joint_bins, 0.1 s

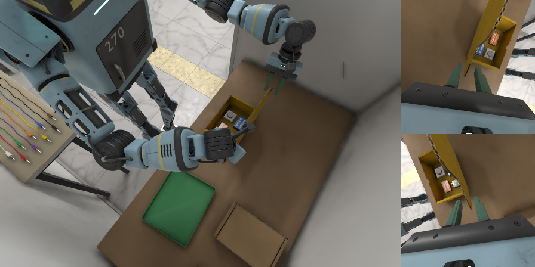R joints 63 21 -36 74 62 -95 -41, 569 -155 196, 9 39 -92, 95 -30 -3, 29. L joints 73 6 -30 43 54 -98 -70, 609 119 196, -3 -40 -92, -100 1 3, 31. Torso joints 516. Base. Camera 608 -405 876, -21 33 -92, 89 46 -4

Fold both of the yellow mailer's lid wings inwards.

126 127 127 124 129 132 122 51 128 126 127 122 128 131 122 50 128 128 128 128
